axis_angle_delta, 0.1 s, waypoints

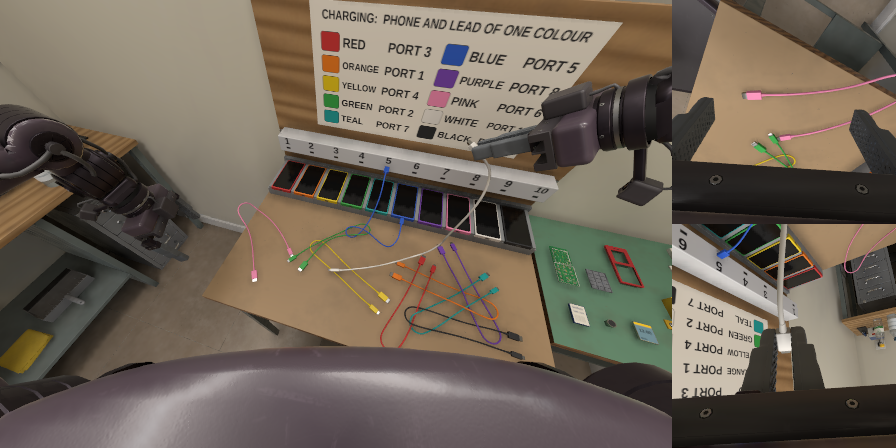R 422 -234 418, 52 51 -68, -70 71 0, 11. L 415 359 178, 3 -25 -97, 99 12 0, 110. Base. Head 0 55. Camera 126 0 639, 57 0 -82, 0 -100 0

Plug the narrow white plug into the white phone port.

right position: 0.0 -4.0 0.0; rotation: -0.25 0.30 -0.92 10.5; gripper: 0.0
left position: 0.0 0.0 0.0
base: 0.0 0.1 0.0
head: -0.2 -0.2
